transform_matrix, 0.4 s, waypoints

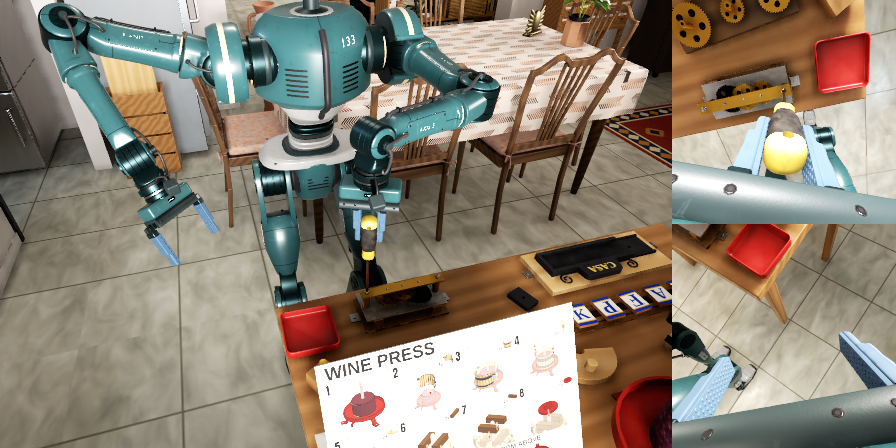R 338 -351 178, 36 36 -86, 71 -70 0, 110. L 490 -9 241, 1 0 -100, -44 -90 0, 32. Base. Camera 1154 -261 816, -76 21 -61, 28 96 -1
right matrix: 0.603 0.711 0.362 0.338 0.610 -0.703 0.364 -0.351 0.514 0.001 -0.858 0.178; gripper: 0.110
left matrix: 0.899 -0.438 0.007 0.490 -0.438 -0.899 0.001 -0.009 0.006 -0.004 -1.000 0.241; gripper: 0.032
base: 0.000 0.000 0.000

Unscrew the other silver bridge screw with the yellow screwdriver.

right matrix: 0.603 0.711 0.362 0.339 0.610 -0.704 0.365 -0.351 0.514 0.000 -0.858 0.177
left matrix: 0.800 -0.600 0.015 0.490 -0.600 -0.800 -0.001 -0.007 0.013 -0.008 -1.000 0.237; gripper: 0.000
